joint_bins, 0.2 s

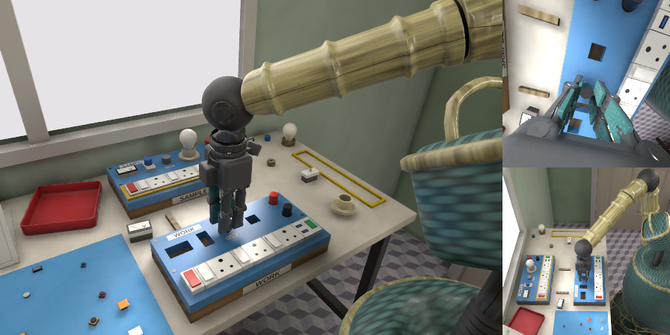R joints 168 2 57 110 -12 -65 137, 419 188 78, 0 0 -100, -97 -25 0, 22. Torso joints 223. Camera -81 334 509, 80 -30 -52, -32 -94 5

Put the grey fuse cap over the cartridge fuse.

128 128 128 128 128 128 128 70 128
